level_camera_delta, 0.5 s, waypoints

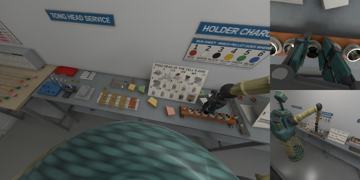R 548 696 325, 2 100 -1, 92 -2 -39, 28. Base. Camera 1636, 0 81 59, 100 0 0

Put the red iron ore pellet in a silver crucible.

R475466511 B500500500
